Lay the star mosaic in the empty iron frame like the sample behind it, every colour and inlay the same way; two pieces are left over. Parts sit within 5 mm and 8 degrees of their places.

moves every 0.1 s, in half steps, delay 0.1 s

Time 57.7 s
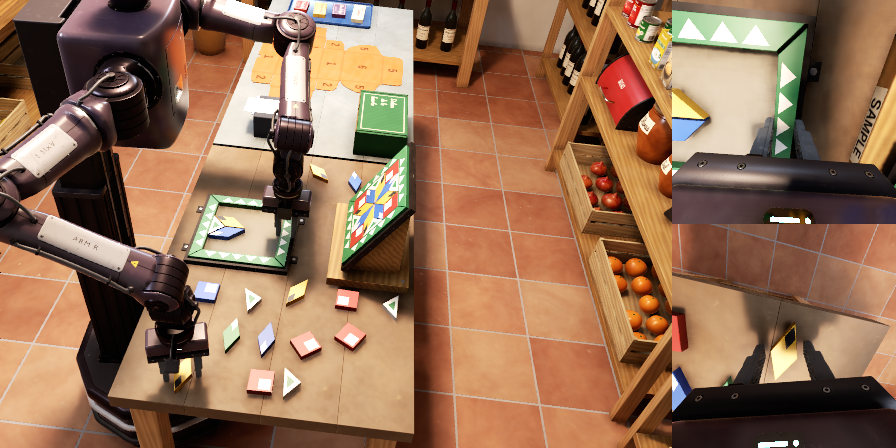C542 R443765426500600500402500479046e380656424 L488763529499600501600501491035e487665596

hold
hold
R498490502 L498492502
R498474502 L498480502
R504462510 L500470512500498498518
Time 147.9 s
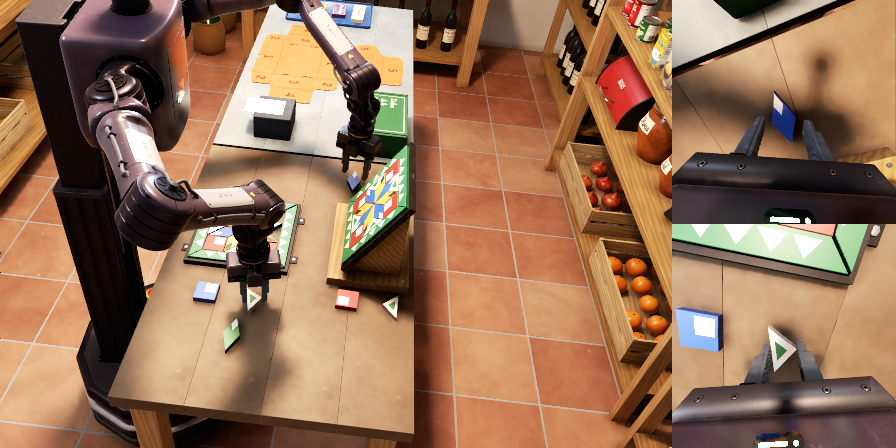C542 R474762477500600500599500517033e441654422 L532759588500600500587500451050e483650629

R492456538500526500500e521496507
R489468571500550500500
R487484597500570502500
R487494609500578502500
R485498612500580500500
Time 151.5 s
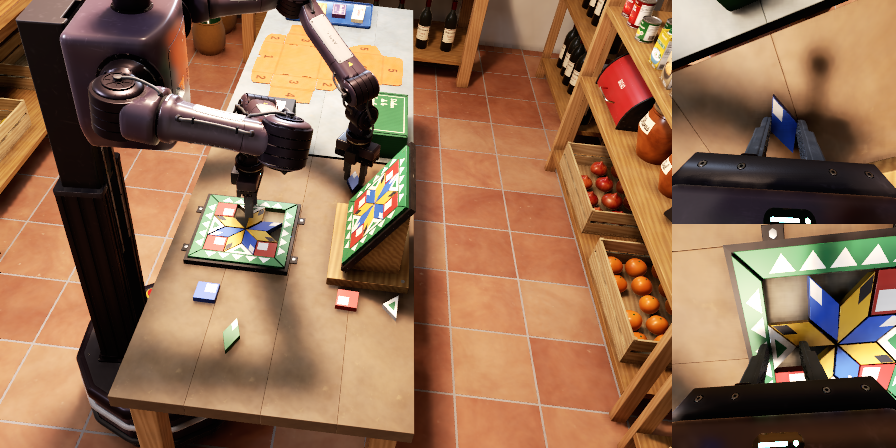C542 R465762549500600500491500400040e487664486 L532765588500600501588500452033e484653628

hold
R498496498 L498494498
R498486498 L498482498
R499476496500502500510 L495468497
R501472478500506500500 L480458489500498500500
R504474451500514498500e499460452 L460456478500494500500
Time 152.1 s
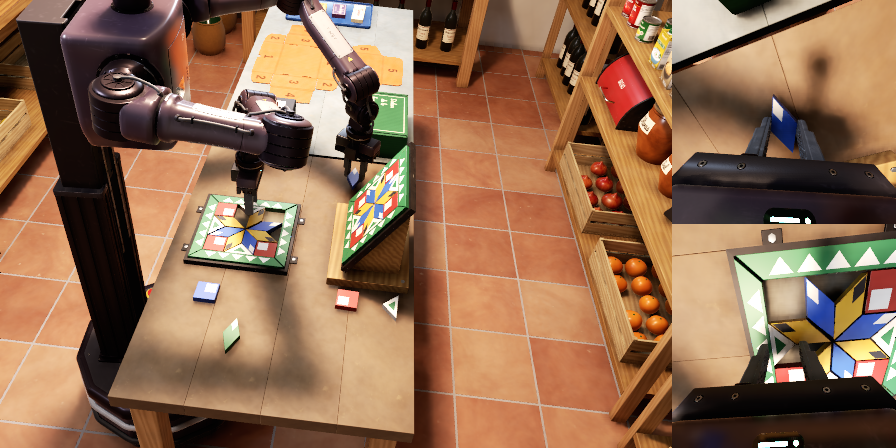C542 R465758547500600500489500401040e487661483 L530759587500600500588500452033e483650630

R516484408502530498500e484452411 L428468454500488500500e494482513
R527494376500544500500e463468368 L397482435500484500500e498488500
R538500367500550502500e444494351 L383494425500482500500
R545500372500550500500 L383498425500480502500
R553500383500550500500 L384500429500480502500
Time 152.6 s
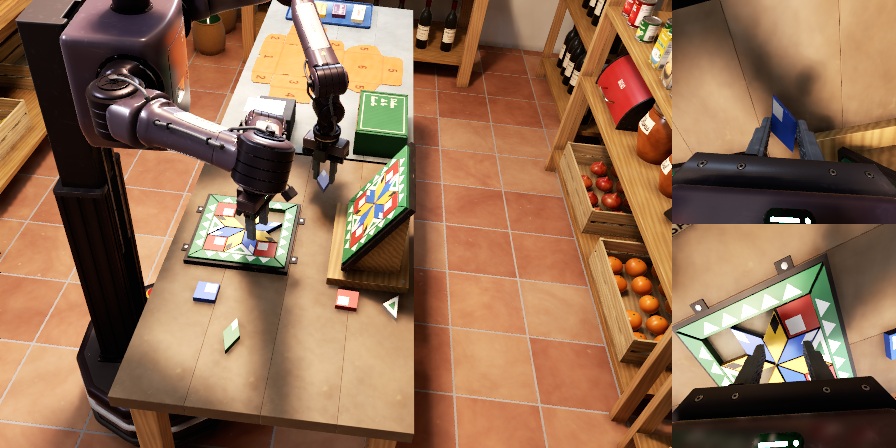C542 R474756516500600500452500412050e475654450 L504754570501600501594500466033e483648631

R560500393500550500500 L384500431500480500500
R570500404498548500500 L384500431498480500500
R578498413498548500500 L382500431498480502500e516524435
R587498424500550500500e479494481 L382504431500480502500e520524418
R593498431500550498500e495492497 L389506434500482500500
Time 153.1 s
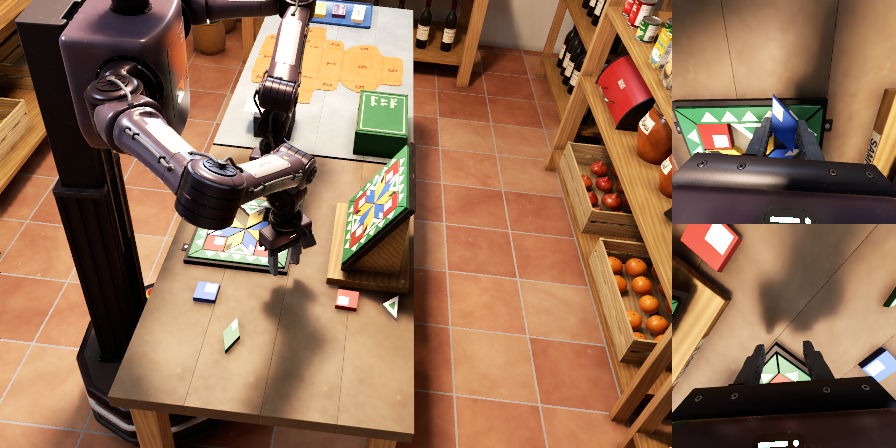C542 R494756490500600501417500444050e460653434 L472755551500600501599500484033e487655615

R602498442498550498500 L415512450500486500500
R608498451498550500500 L449516470500490500500
R617498462500548500500 L476510490
R623498471500548498500
R619500482498544498500 L498498502498500500500
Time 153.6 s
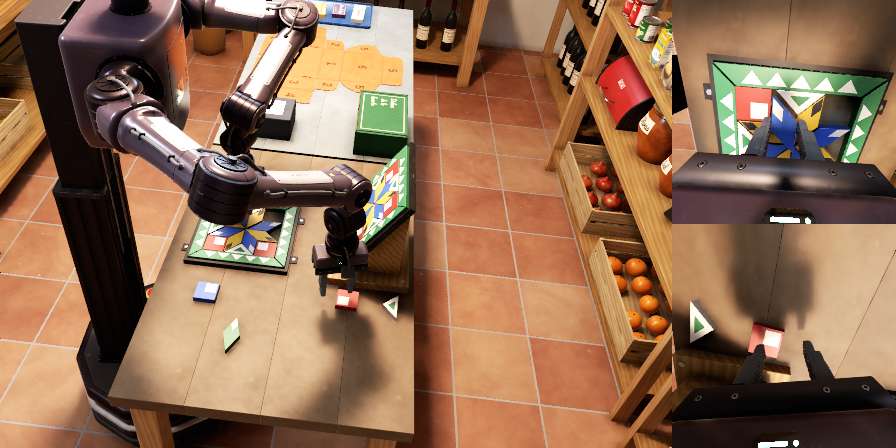C542 R525756477500600501401500488050e468655442 L459758543500600501600500491033e488660603

R612500489498540498500e566514585
R596504493500534498500
R574512497500524498500
R544514499500516498500
R516506501
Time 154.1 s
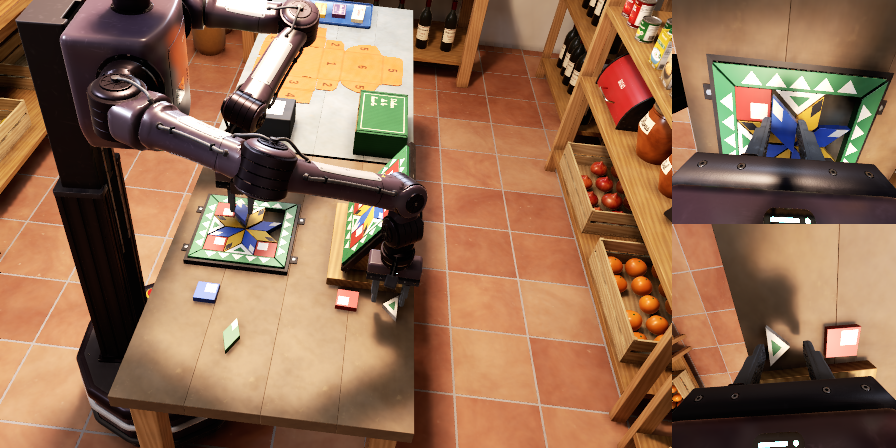C542 R549759475500600501401500516050e481660462 L460758543500600500600500491033e488660603

hold
R496498501
hold
hold
hold
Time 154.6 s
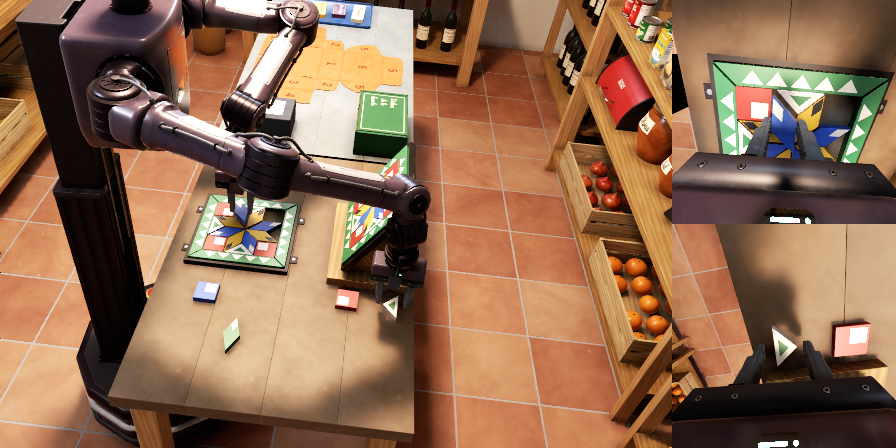C542 R550759475500600501401500517050e481660462 L459758543500600500600500491033e488660603

L498500502
R495496505 L499500504
hold
hold
hold
R495508507498500500500 L498504502
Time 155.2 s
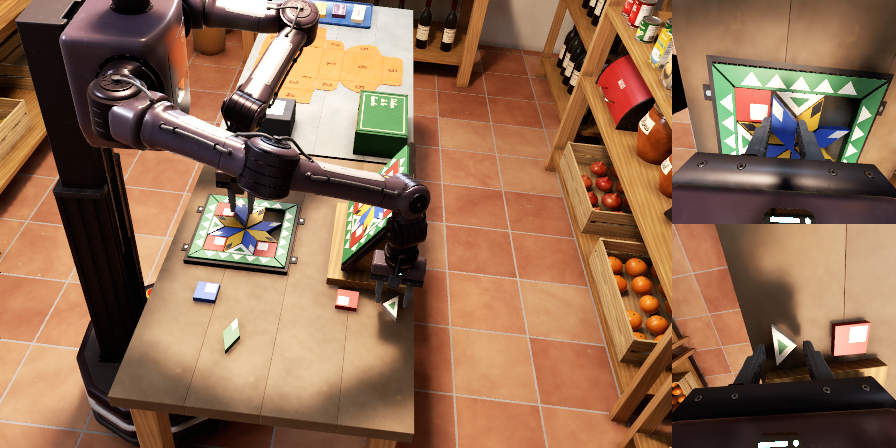C542 R549759475501600500401500516050e481660462 L460758543500600500600500491033e488660604

R494520513498498500500 L496508503
R496522511 L497512505
R497516505 L498514502
R496510501 L498512500
R496506501500500500478 L498510500500500500510
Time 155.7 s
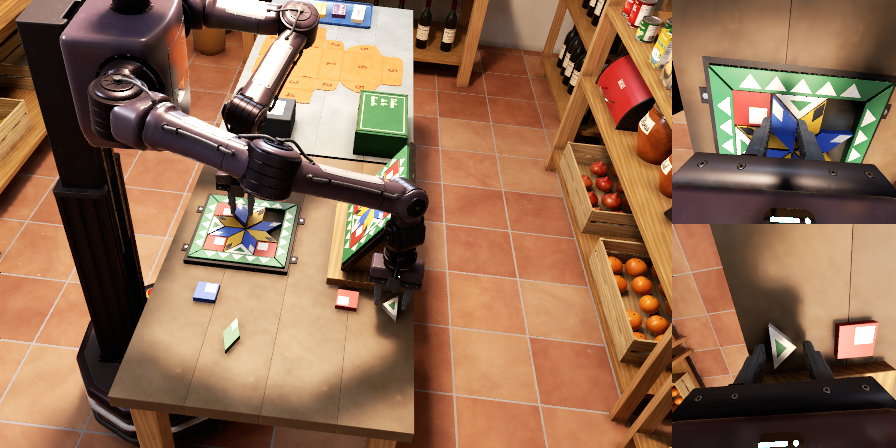C542 R549764477500600500401500516050e482663464 L460761543500600500600500491033e488662604

L498504500500500500507
L498500502
hold
hold
hold
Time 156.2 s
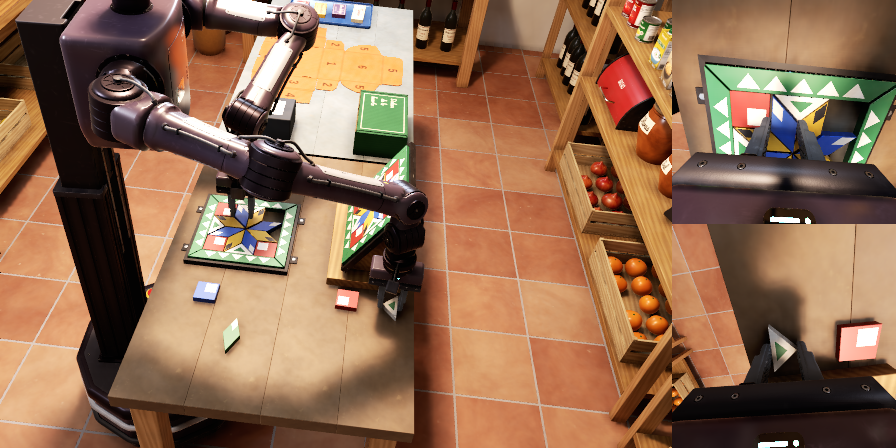C542 R549765477500600500401500516033e482663465 L460762543500600500600500491040e488662604

R496496501500500500494 L498496502
R496482501 L498486502
R492466501 L498476502500502500540
R475456498 L504472510500512500500
R451456496 L514474522500526500500
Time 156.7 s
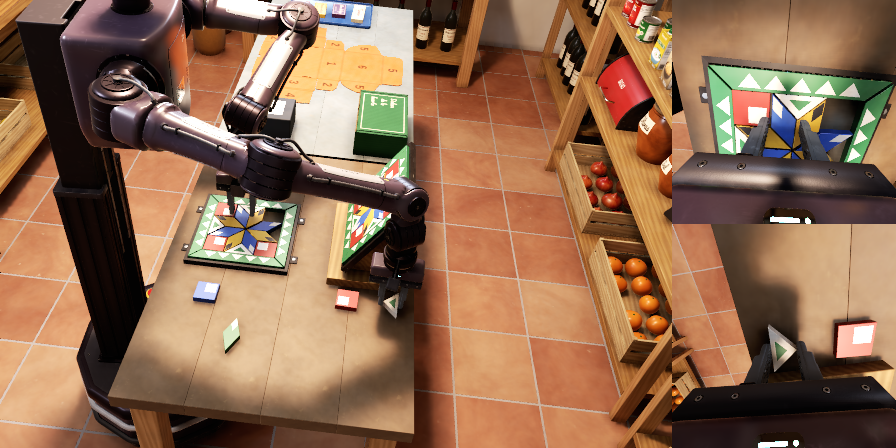C542 R548760477500600500401500516033e480660460 L460759544500600500599500489040e488660605

R414468491 L529478542500548500500
R385484492500498502500 L541482558500568500500
R375492501 L549478567500580500500e489444571
R377496513500496502500 L552472571500584500500
R384498524 L552470571500584500500
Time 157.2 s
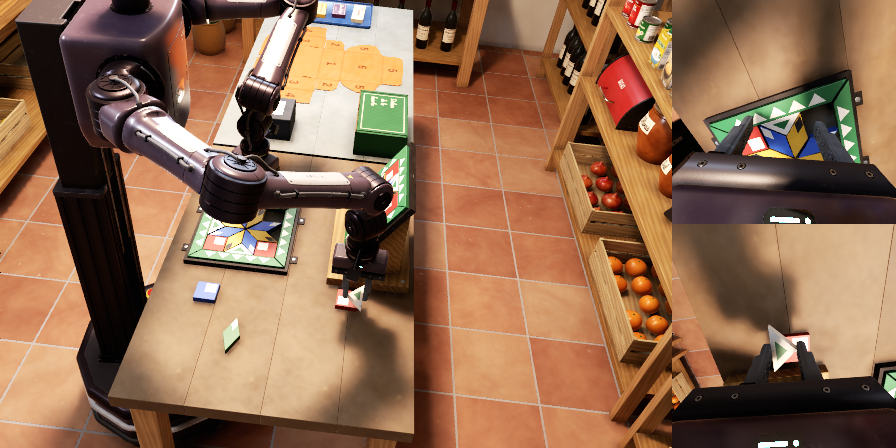C542 R522754475500600500401500515033e463656437 L470752557500600500578500437080e485647622

R392500535 L552470571500584500500
R402500548500498500500 L553468571500586500500
R412500558 L553468571500586500500e463454558
R422498573500496502500e516502512 L553468571500586500500
R432498583e534502525 L551470569500584500500
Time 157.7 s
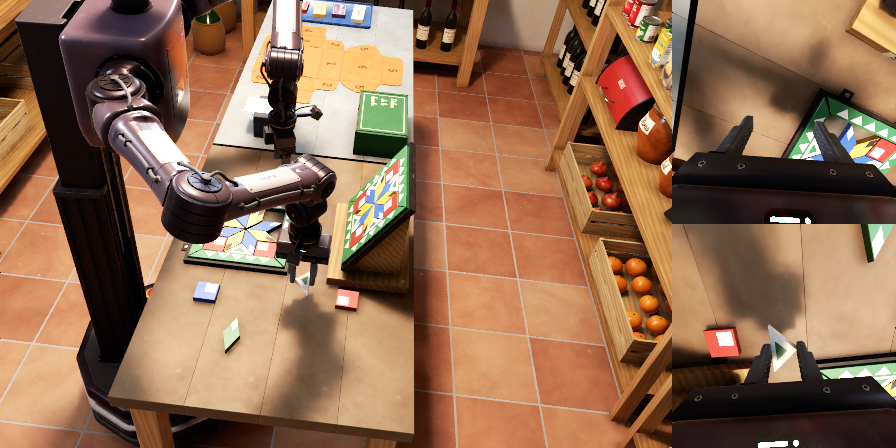C542 R495755487500600500401500513033e458657432 L485744576500600500509500400080e476634640

R442498596500498500500e551508545 L539476555500566500500
R450500607500498500500e567512565 L524484537502542500500e485496521
R460502620e579510591 L511492519502522500500
R467504629500498500500e585498618 L503498506
R478510607e567492607
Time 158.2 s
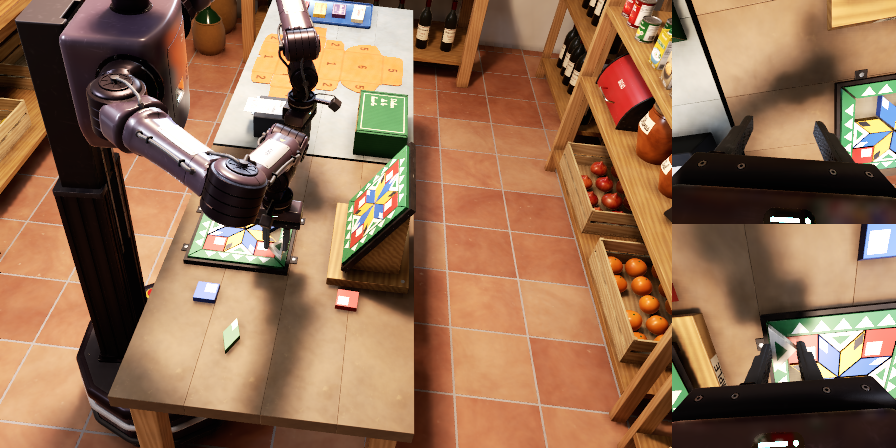C542 R482755516500600499401500510032e476659453 L493739587500600500465500406080e471631646

R489516571502498500500e536506573
R493510535e515506532
Re504502512
R498500498500500500500
hold
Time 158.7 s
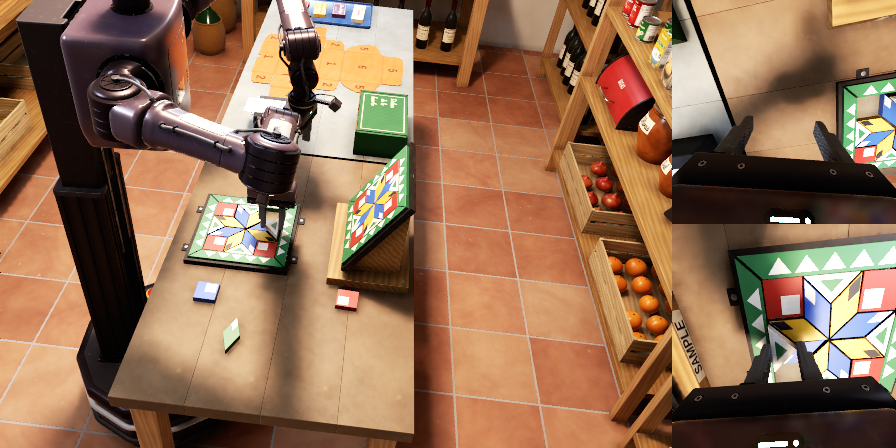C542 R480757530500600500400500509033e481659463 L493739587500600500465500406080e471632646

hold
R500498500
hold
R501498496
hold
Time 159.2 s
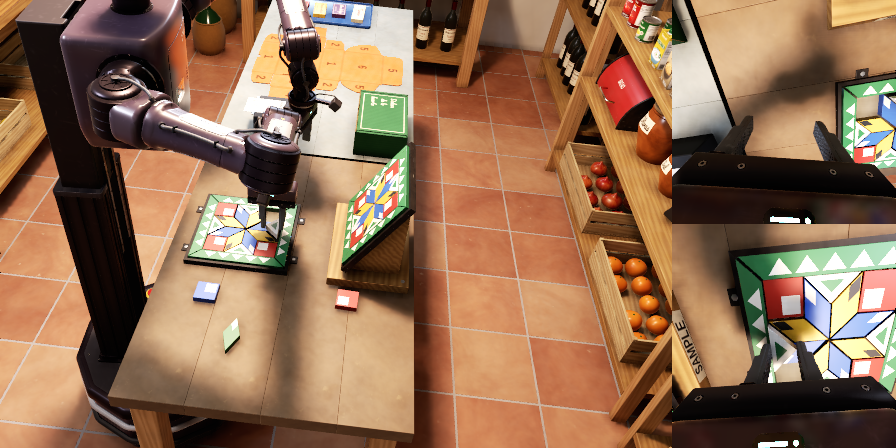C542 R480758530500600499400500509033e481659463 L493740587500600500466500406080e471632646

hold
L498498498
hold
R500500500
R500506500
R500510500
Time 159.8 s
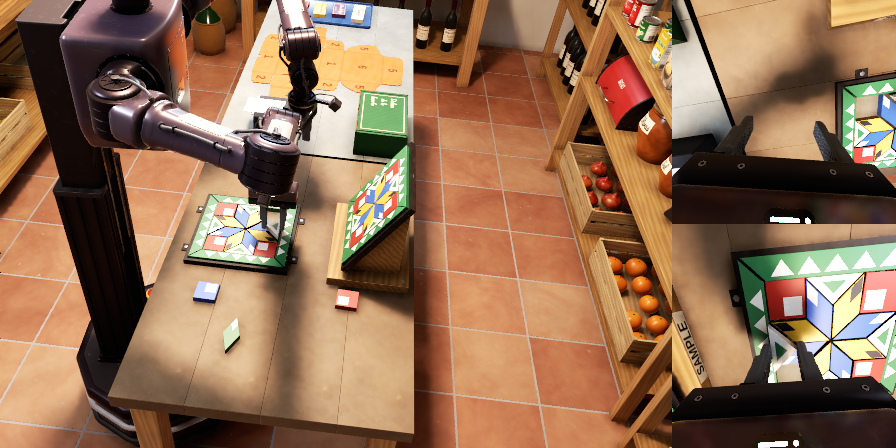C542 R480758529500600499400500509033e481659463 L493739587500600500466500406080e471632646

R500510500
R498510498
R498510498
R498508498
hold
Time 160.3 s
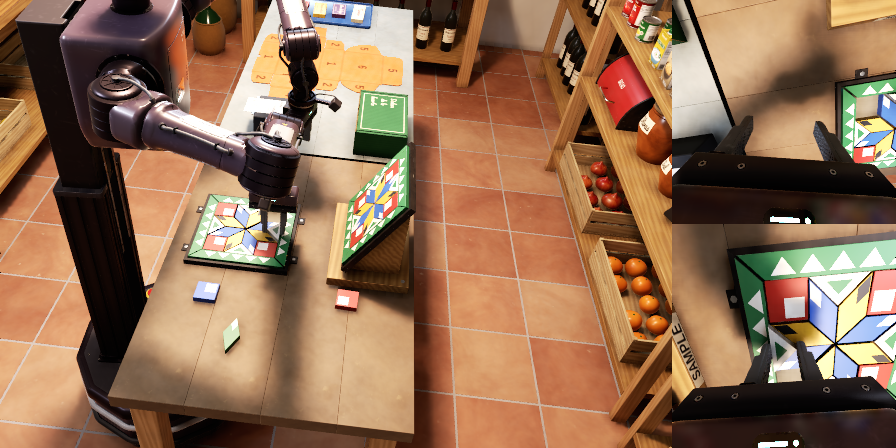C542 R480761529500600499400500509033e481661463 L493739587500600500466500406080e471632646

R498500500
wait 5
R496500499
hold
hold
R498500500502500500500
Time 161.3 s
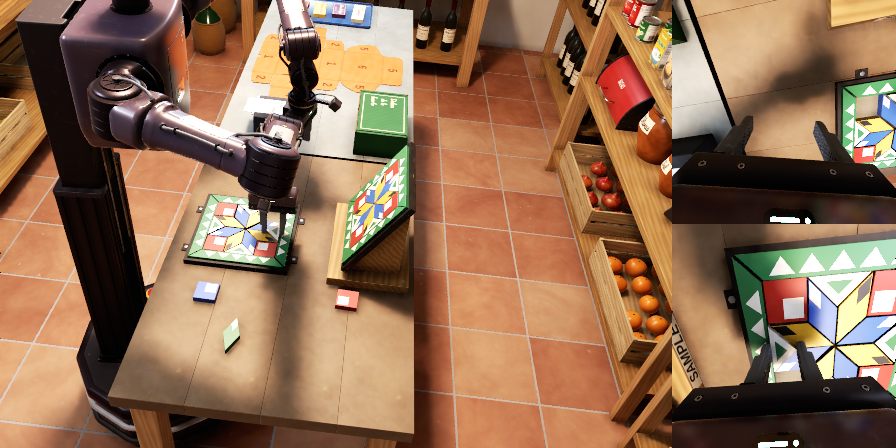C542 R480762529500600500400500509033e481661463 L493739587500600500466500406080e471632646

R498500502502500500510
R498500502500500500507
hold
hold
hold
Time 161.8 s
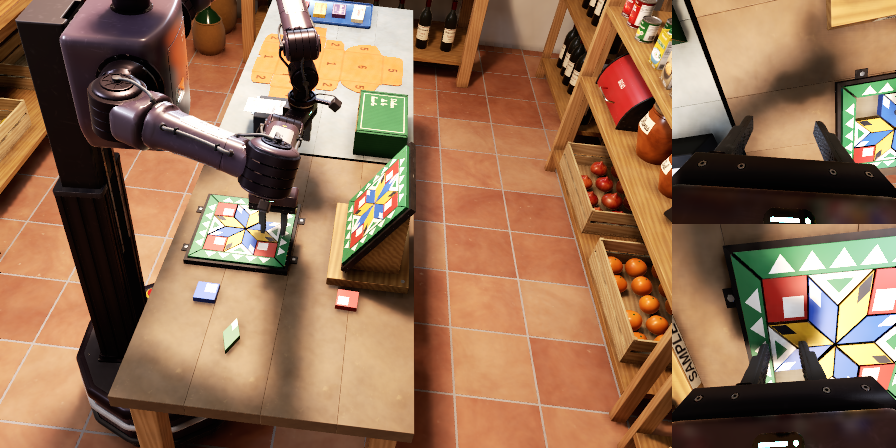C542 R480762530500600500400500509043e481662463 L493739587500600500466500406080e471632646

hold
R498496498
R498486498
R497476496500500500525
R499472480
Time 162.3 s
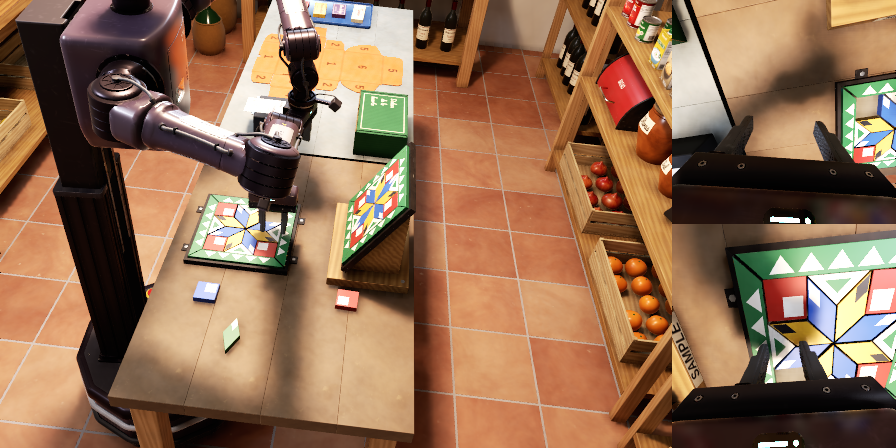C542 R480759529500600500400500509040e481660462 L493739587500600500466500406080e471632646

R501476455
R507486418
R517496388500502500500
R530498382e433480409
R540500391500502500500e440482428
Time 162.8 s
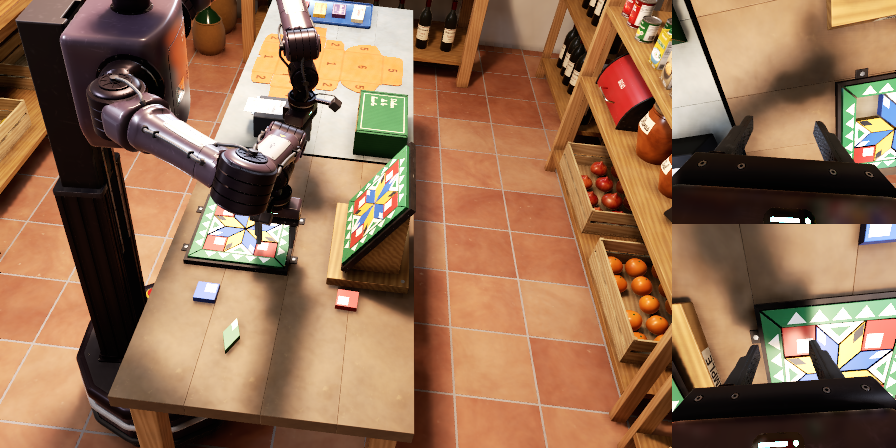C542 R484756507500600500401500510065e469655442 L493739586500600500466500406080e471632646

R554500407500504500500e452490451
R566500417e467492469
R582498429500502498500e491490493
R592498441500502498500
R606500451500502500500
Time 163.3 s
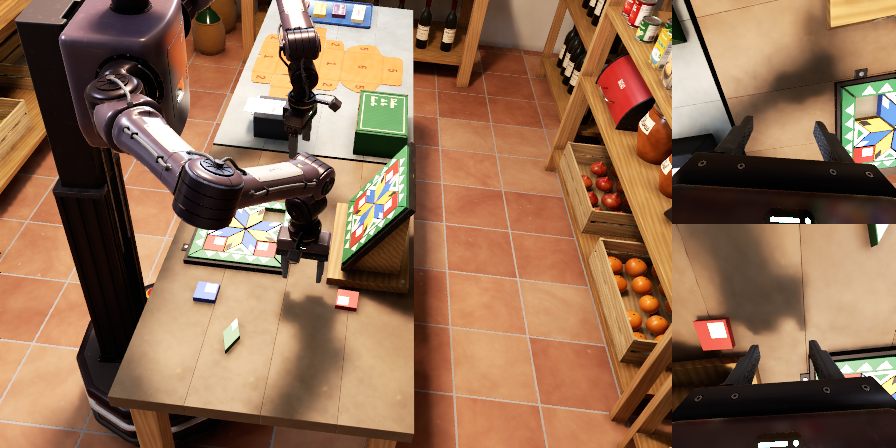C542 R505756485500600501401500512065e461653435 L493739586500600500466500406080e471632646

R612504462498502500500
R588512478498502498500
R555514491500502498500
R524508498
hold
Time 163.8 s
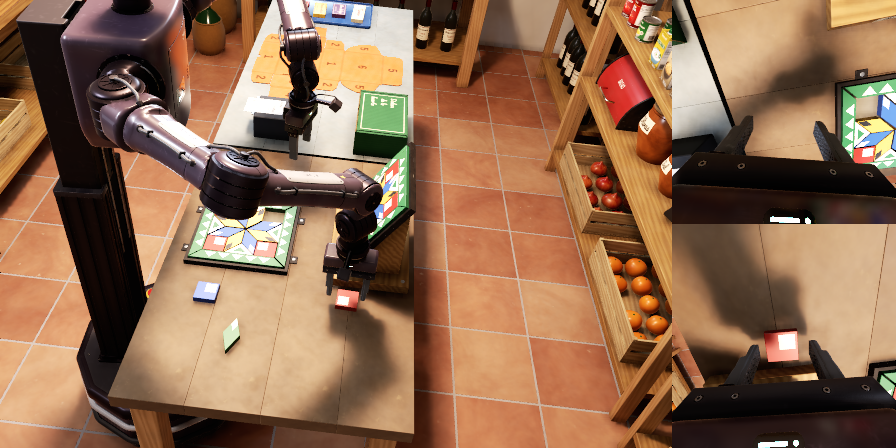C542 R525759479500600501401500514065e469655443 L493739587500600500466500406080e471632646

hold
hold
R498500500
hold
R498500500
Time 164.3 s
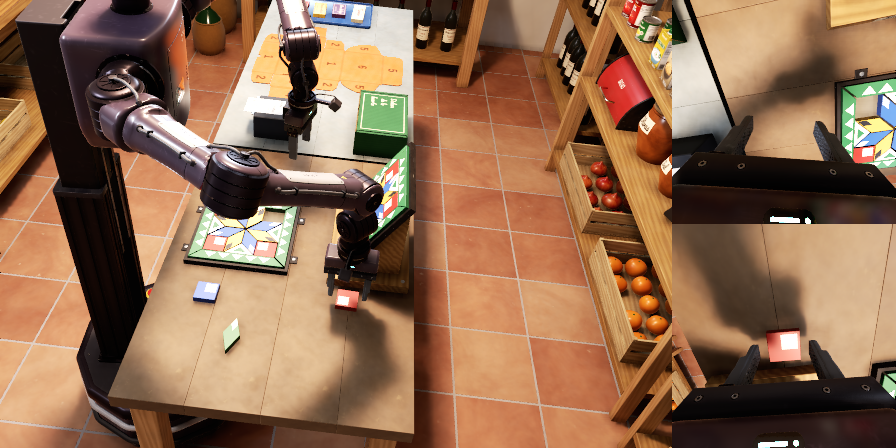C542 R525759479500600500401500514065e469655443 L493739586500600500466500406080e471632646

hold
hold
R499512508
R500524512498500500500
R498524510
R497518505500500500477
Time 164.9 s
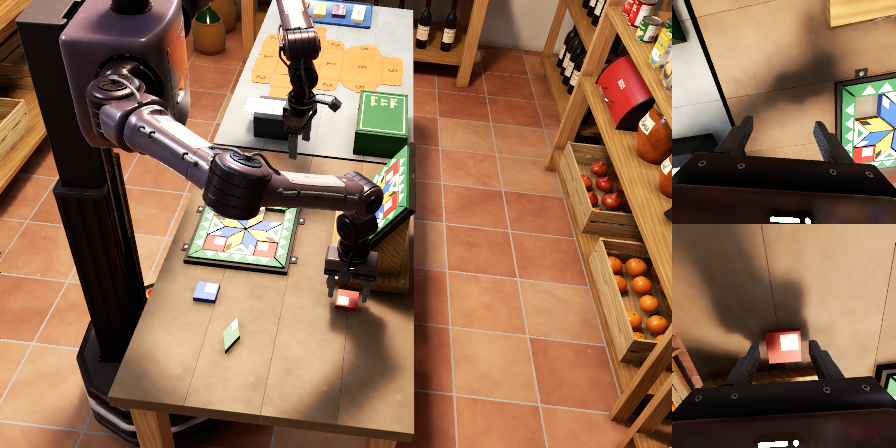C542 R525763480500600500401500514065e471657445 L493739586500600500466500406080e471632646

R498508500
hold
hold
hold
hold
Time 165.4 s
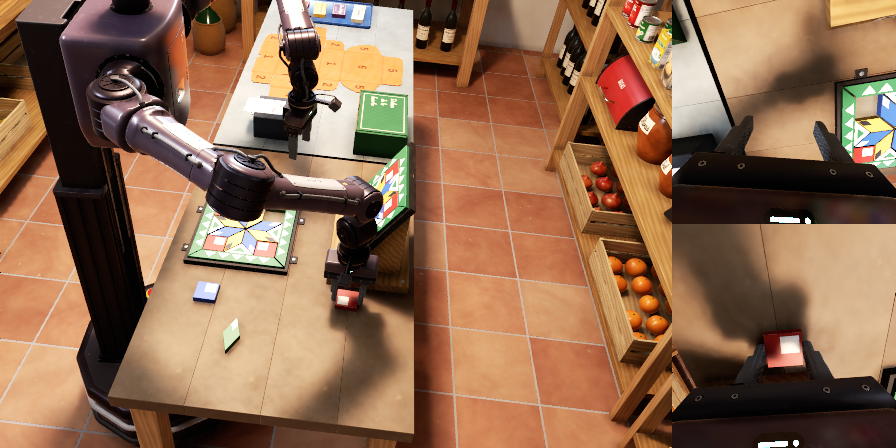C542 R525765480500600500401500514048e471658445 L493739586500600500466500406080e471632646

R498496500
R498482500
R494468501e502482498
R474458504e490472485
R444456507e473478468
R403466515500498500500e457488456
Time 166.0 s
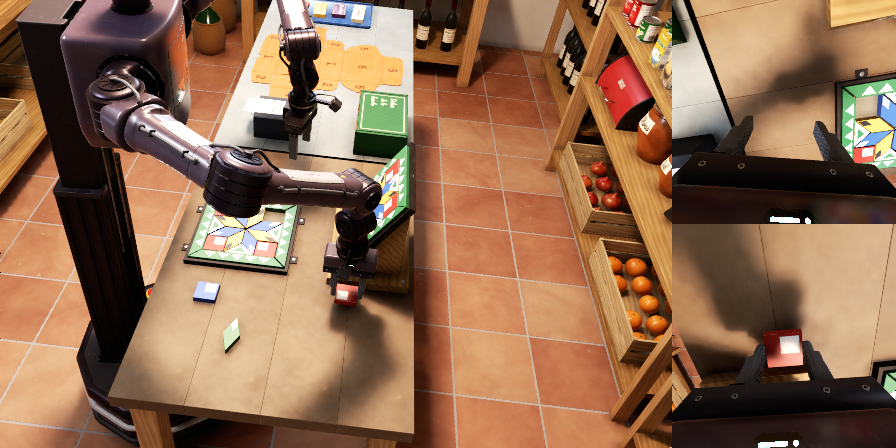C542 R522758481500600500401500514048e467653440 L493740587500600500466500406080e471632646

R370482526e450494453
R368494539500498502500
R382498551500496502500
R399500566
R417500576
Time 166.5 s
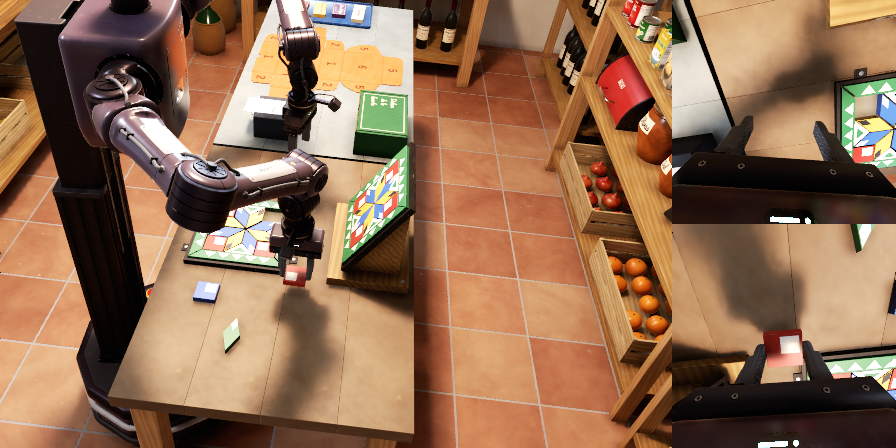C542 R490754490500600500401500512048e459654433 L493739586500600501466500406080e471632646

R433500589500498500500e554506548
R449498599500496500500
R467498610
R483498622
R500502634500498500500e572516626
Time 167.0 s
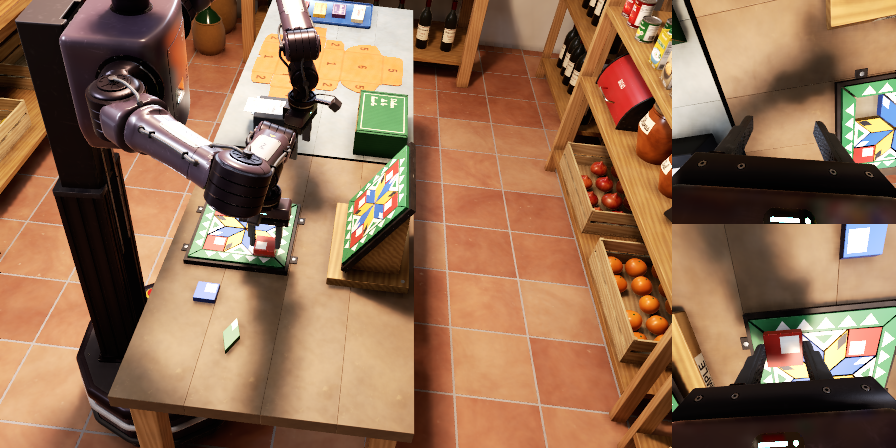C542 R476755517500600500400500510048e477657454 L493739586500600501466500406080e471632646

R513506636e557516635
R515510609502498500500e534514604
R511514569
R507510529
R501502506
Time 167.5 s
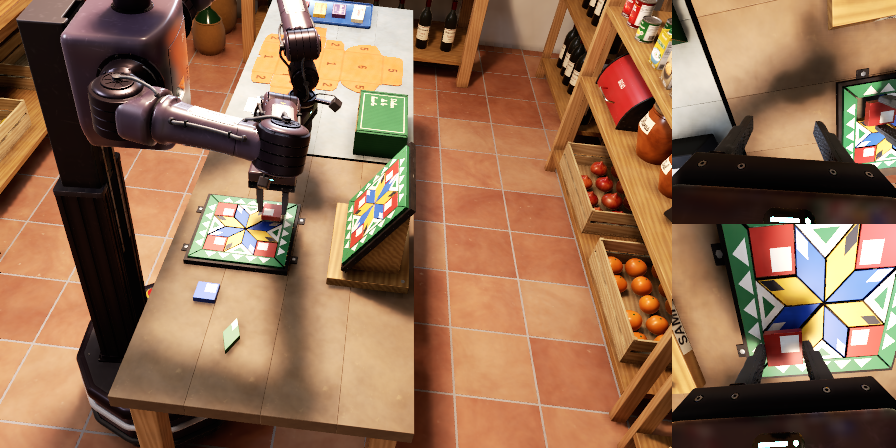C542 R479758545500600500400500509041e486661478 L493740587500600500466500406080e471632646

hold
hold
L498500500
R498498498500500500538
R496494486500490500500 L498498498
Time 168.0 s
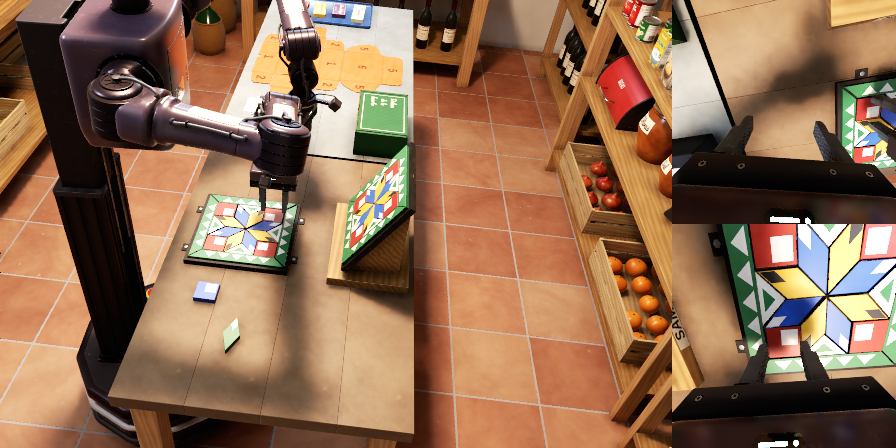C542 R479758545500600500400500509042e486661478 L493740587500600500466500406080e471632646

R495488468500478500500
R492480434500454500500
R490472398500426500500
R487466379500412500500
R485464375500408500500e437450384
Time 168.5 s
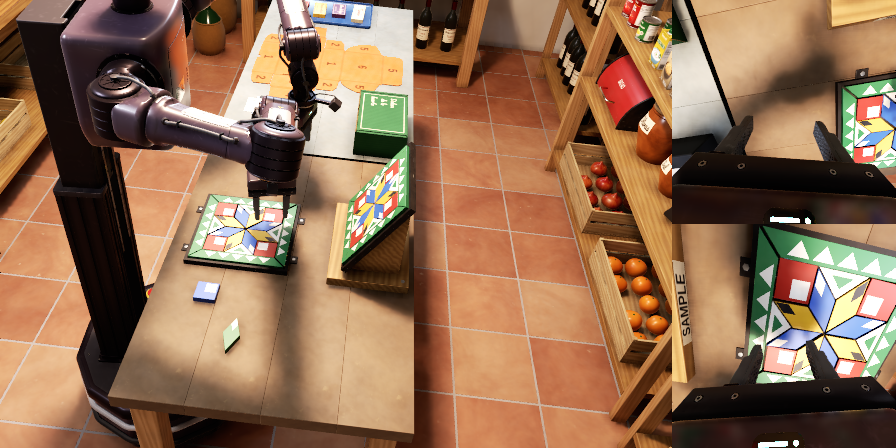C542 R478753528500600500406500466071e479653458 L493739587500600500466500406080e471632646

R487464377500408500500e422452387
R487464379500408500500e404462389
R488466382498410500500
R486466387498414500500
R488472407500428500500
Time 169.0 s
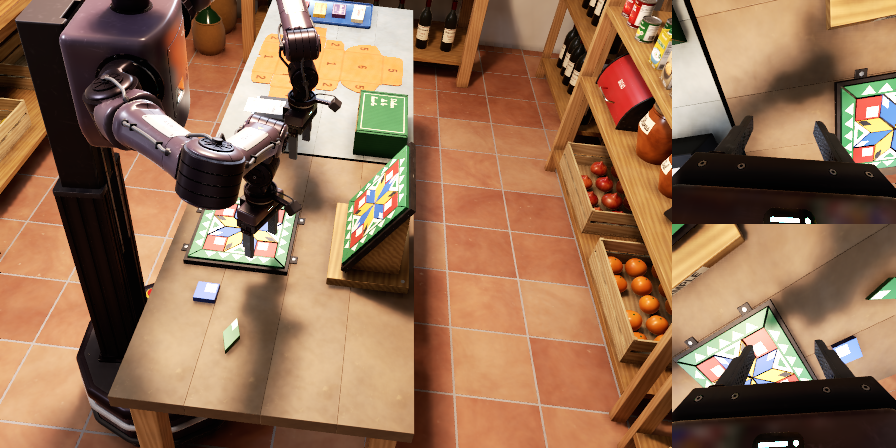C542 R475743495500600500465500406080e451644428 L493739586500600500466500406080e471632646

R492480436500448500500
R494490464498470500500
R498496488498488500500
R500498500
hold
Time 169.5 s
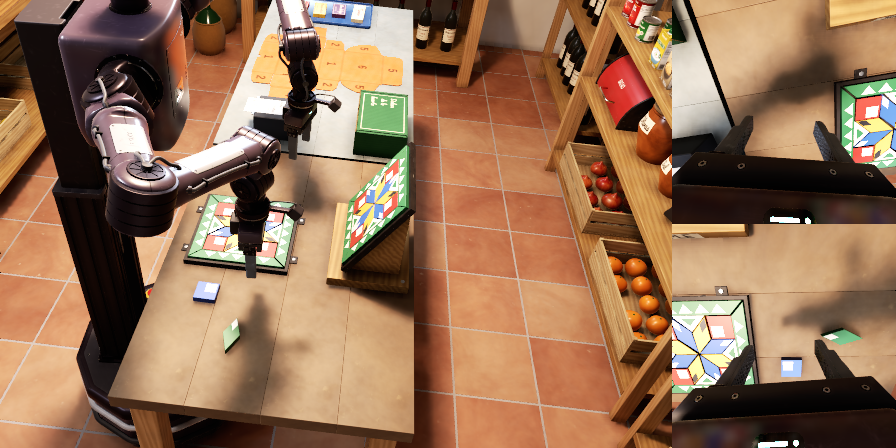C542 R473740483500600500498500400080e440646422 L493739586500600500466500406080e471632646

hold
hold
hold
R498498500
hold
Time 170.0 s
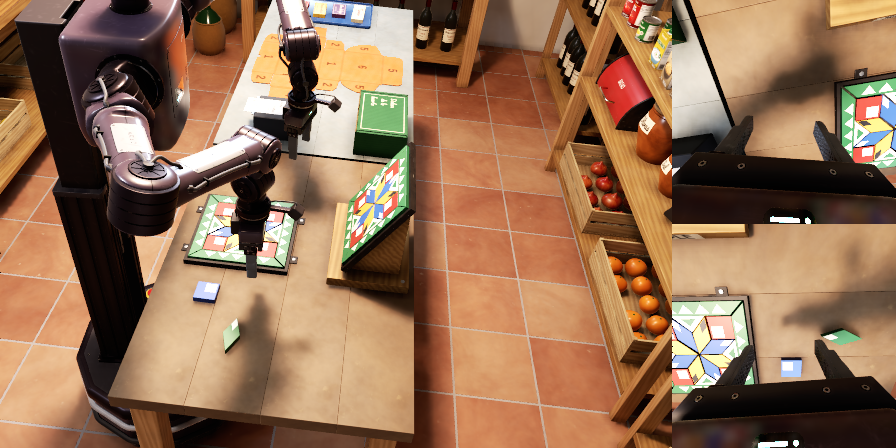C542 R473739483500600500498500400080e440646422 L493739586500600501466500406080e471632646

hold
hold
hold
hold
hold
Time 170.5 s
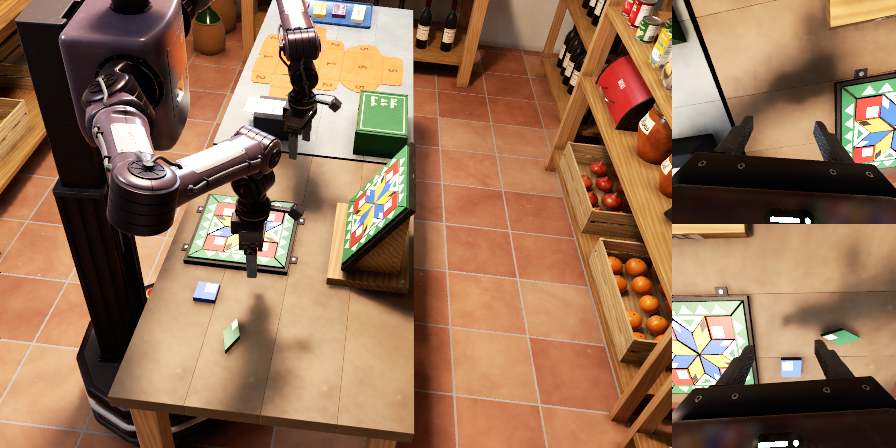C542 R473739483500600500498500400080e440646422 L493739586500600501466500406080e471632646

done
